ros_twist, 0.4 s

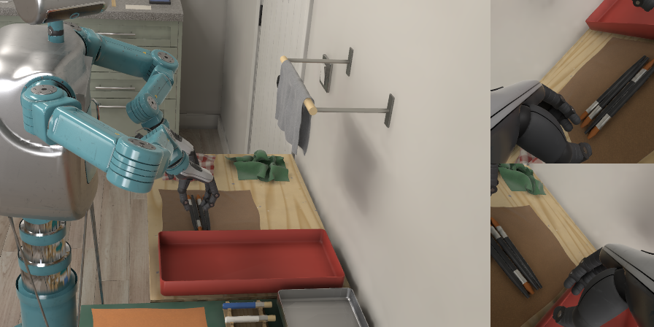R 408 -170 113, 0 0 -100, 97 25 0, 29, tips 15 25 124, 21 68 125, 4 69 126. L 377 44 81, 0 0 -100, -100 6 0, 29, tips 15 -25 124, 21 -69 125, 4 -69 125. Base. Camera 262 -1662 1019, 15 87 -46, 99 -14 8

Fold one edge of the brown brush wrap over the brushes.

right_twist: {linear: {x: -0.053, y: 0.077, z: -0.102}, angular: {x: 0.00, y: 0.00, z: -0.31}}
right_gripper: {position: 0.030}
right_thumb: {thumb_x: 0.000, thumb_y: 0.000, thumb_z: 0.000}
right_index: {index_x: 0.000, index_y: 0.000, index_z: 0.000}
right_middle: {middle_x: 0.000, middle_y: 0.000, middle_z: 0.000}
left_twist: {linear: {x: -0.025, y: 0.014, z: -0.066}, angular: {x: -0.01, y: 0.02, z: -0.01}}
left_gripper: {position: 0.030}
left_thumb: {thumb_x: 0.000, thumb_y: 0.000, thumb_z: 0.000}
left_index: {index_x: 0.000, index_y: 0.000, index_z: 0.000}
left_middle: {middle_x: 0.000, middle_y: 0.000, middle_z: 0.000}
cmd_vel: {linear: {x: 0.000, y: 0.000}, angular: {z: 0.000}}
